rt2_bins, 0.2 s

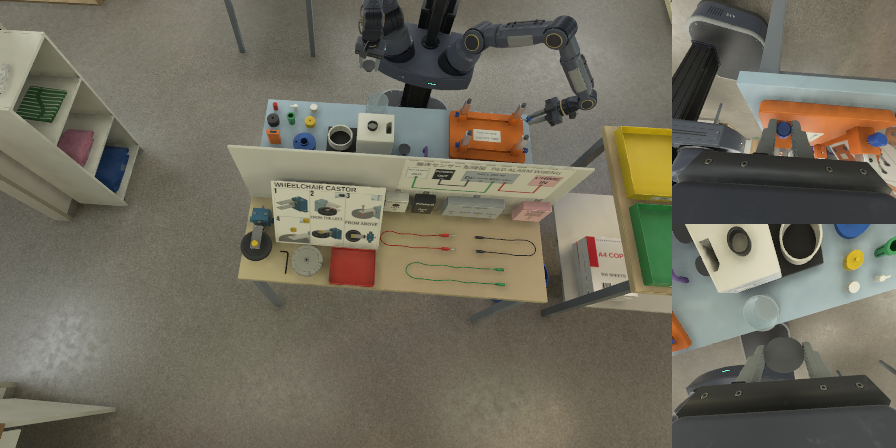R 390 -210 282, 0 0 -100, 0 -100 0, 52. L 281 522 57, 13 -69 -71, 98 19 0, 20. Base. Camera 1554 13 1570, -34 -11 -93, -29 96 -1

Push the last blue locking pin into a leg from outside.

0 128 128 128 128 128 128 157 128 125 128 128 128 128 255 128 128 128
